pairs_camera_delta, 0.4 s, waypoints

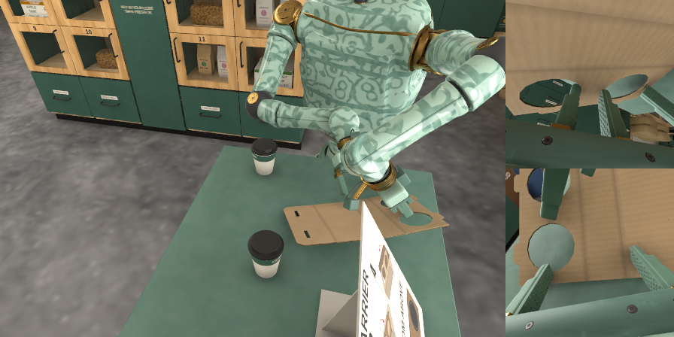R 293 68 914, 23 94 -26, -97 20 -14, 100. L 346 89 828, 61 56 57, -19 -59 78, 24. Base. Camera 666, -3 -77 -63

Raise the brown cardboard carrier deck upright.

R: position x=+2 y=+11 z=+1 rotation rx=+0.4 ry=+0.2 rz=-2.0 grip=-1 | L: position x=+2 y=+12 z=+13 rotation rx=-0.6 ry=-8.1 rz=+13.4 grip=-4 | base forward=+0 left=+0 turn_left=+0.0
